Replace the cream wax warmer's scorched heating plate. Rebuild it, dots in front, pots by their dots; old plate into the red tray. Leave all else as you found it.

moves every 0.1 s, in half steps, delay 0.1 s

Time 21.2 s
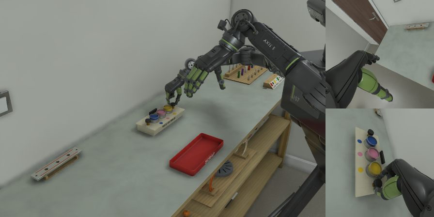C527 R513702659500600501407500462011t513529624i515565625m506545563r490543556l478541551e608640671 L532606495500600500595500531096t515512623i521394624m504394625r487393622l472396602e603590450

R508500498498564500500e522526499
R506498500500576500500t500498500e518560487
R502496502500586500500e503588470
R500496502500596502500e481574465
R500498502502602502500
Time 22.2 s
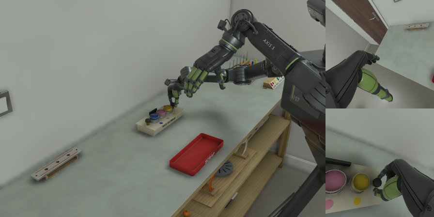C527 R513703659500600500462500592015t513526624i515568625m506544565r490542558l479541552e597663657 L532606495500600500595500531096t515512623i521394624m504394625r487393622l472396602e603590450

R502498498500500500500t502513497i501490498m500500497r500500497l500500498
R504498502500426498500t502510497i501490497m500500497r500500497
R506496502500396498500t503510497i502488497m500500497r500500497l501501498
R504496500500392500500t501511497i502489497m500500497r500500497l501501498e576444568
R502496496500392500500t499511497l501501498
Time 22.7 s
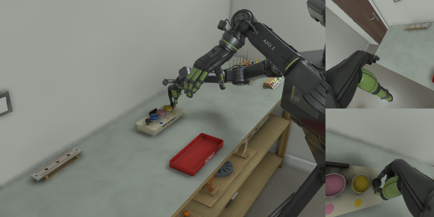C527 R513702659500600500450500587010t516530624i515566625m507544568r490540561l479540555e600661659 L532606495500600500595500531096t515512623i521394624m504394625r487393622l472396602e603590450

R500496494500396498500m500500497r500501497l500500498
R502496496498404498500e535462525
R502496496498412500500t500509497m500501498l500500498
R504496496498418502500t501504499i501494499m500500499l500500499e504462514
R504496498498422500500t501500500i500501500m500500501r500499501l500500501
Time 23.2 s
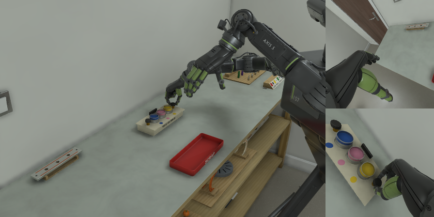C527 R513702660501600500401501513009t514531624i515566625m507544564r490541557l479540552e612649669 L532606495500600500595500531096t515512623i521394624m504394625r487393622l472396602e603590450

R504496498500430500500t502498500i500502500
R502496498500476502500
R502496498500534502500e512520496
R504498498500568500500i500498500e518544489
R502496498500580502500t500501500
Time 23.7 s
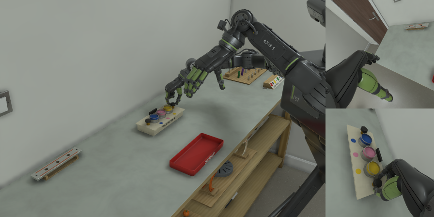C527 R513702660501600500402501481013t515528624i515568625m507544565r490540558l478540553e611646669 L532606494500600500595500531096t515512623i521394624m504394625r487393622l472396602e603590450

R502496500500584502500e492528488
R502496500500590502500
R502498500500600502500
R502496502502606502500i500497499
R504496502502606502500
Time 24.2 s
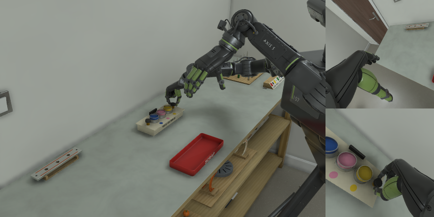C527 R513702659500600499419500559012t515529624i515568625m507544565r490540558l478540553e607655665 L532606494500600500595500531096t515512623i521394624m504394625r487393622l472396602e603590450

R504498502500606500500i500498500m500500509r500500507l500499506
R502498500500606500500t501506499i501495499m500500507r500500506l501499505
R502496496t502511498i502490498m500500502r499501501l501500501
R502498498500474500500t503512497m500500497r500500497
R504498502500414498500i501488497r500500497
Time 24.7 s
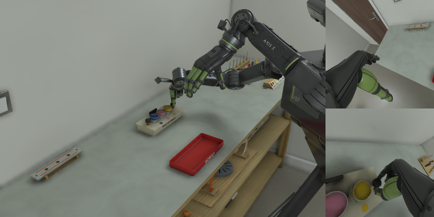C527 R512702659500600500493500600010t514530624i516566625m507544571r490540563l479539558e589665651 L531606494500600500595500531096t515512623i521394624m504394625r487393622l472396602e603590450

R504496500500394498500m500500497r500500497l500500498
R502498498498392500500m500500497l500500498
R502498496498392500500t499510497m500500497r500501497l500500498
R502496494500398500500m500500497l500501498
R502496494500408500500e529462523
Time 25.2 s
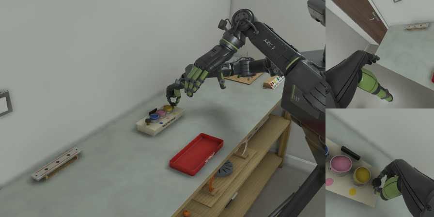C527 R513702660500600500417500555009t516530623i515566625m507544566r490541559l479540554e608653666 L532606495500600500595500531096t515512623i521394624m504394625r487393622l472396602e603590450

R502498496498416500500t501507499i502491498r500501499
R504498496498420500500t502503499i501496499m500500501r499500500e498468510
R504496498500424500500t502499500i500501500r500500501l500499501
R504496498500440500500t502499500i500502500
R502496498498494500500
